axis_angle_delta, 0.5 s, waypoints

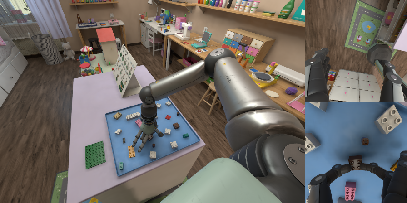R 464 -230 23, 1 0 -100, -28 96 0, 17, tips 0 -19 129, 23 101 131, 0 16 131, -23 101 130. L 421 557 331, 0 0 -100, 0 -100 0, 126, tips 0 76 145, 23 -74 147, 0 -74 147, -23 -74 147. Base. Head -32 43. Camera 125 -42 672, 62 -38 -69, -52 -85 0

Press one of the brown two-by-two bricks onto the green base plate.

right position: 0.3 1.1 3.3; rotation: -0.01 0.17 -0.99 0.5; gripper: 0.2; thumb: 0.0 0.7 -0.3; index: 0.0 -1.2 0.9; middle: 0.0 -0.9 -0.5; ring: 0.0 -1.2 1.0
left position: 0.0 0.0 0.0; rotation: 0.63 -0.77 -0.04 0.1
base: 0.0 0.0 0.0
